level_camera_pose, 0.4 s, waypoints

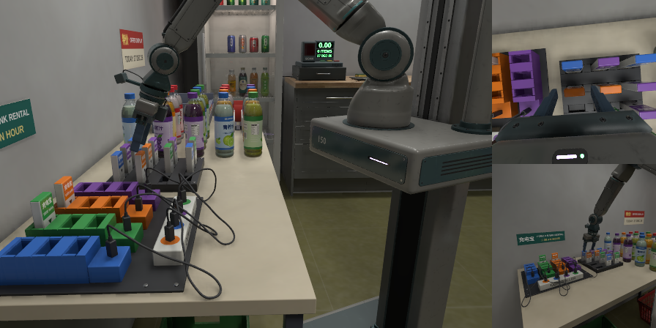R -279 236 931, -35 94 -1, -3 0 100, 64. Base. Camera 357, 0 30 95, 100 0 0
R430559483465594499497500600064 B500500500

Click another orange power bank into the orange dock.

R430570483465594499497500600064
